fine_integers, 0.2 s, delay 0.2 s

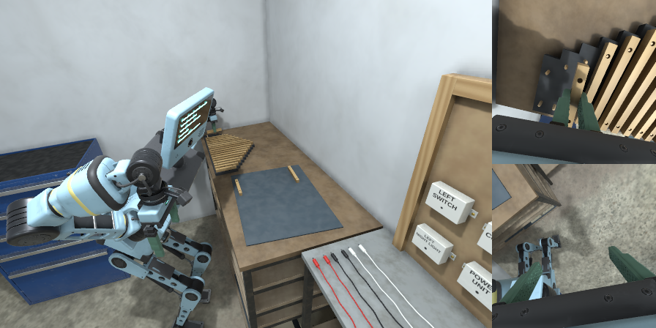R 271 -418 283, 0 0 -100, 0 -100 0, 110. L 134 819 72, 1 -2 -100, 42 -91 2, 14. Base. Camera 557 -880 759, -11 86 -50, 99 8 -8
27146,-41849,28343,-31395,15,-45,11000,13367,81942,7179,30520,6667,117,1373,0,0,0

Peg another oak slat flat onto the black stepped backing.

27164,-41838,28353,-31401,16,-39,11000,10157,86433,5851,30904,5272,117,0,0,6,0
